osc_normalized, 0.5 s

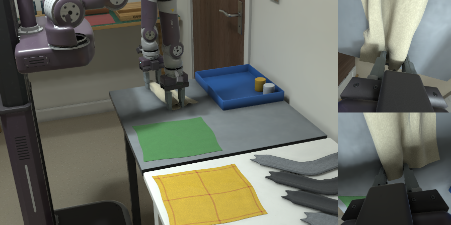R 422 -96 15, 0 0 -100, 99 16 0, 40. L 389 134 15, 0 0 -100, -99 -16 0, 40. Base. Camera 21 -1671 766, 21 88 -43, 97 -25 -5

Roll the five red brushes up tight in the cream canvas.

[0.000, 0.000, 0.000, 0.002, -0.005, 0.000, 0.21, -0.001, -0.001, -0.005, 0.004, -0.009, 0.001, 0.22, 0.000, 0.000, 0.000]
